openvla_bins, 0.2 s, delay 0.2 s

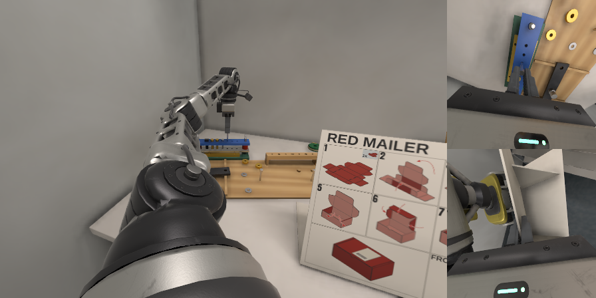R 225 270 -12, -54 62 57, 83 31 45, 3. L 17 -83 711, -1 88 48, 0 48 -88, 10. Base. Head 74 29. Camera 405, 0 -88 -48

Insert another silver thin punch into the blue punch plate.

128 128 128 128 128 128 0 128 138 134 128 128 128 0 128 128 128 128 128
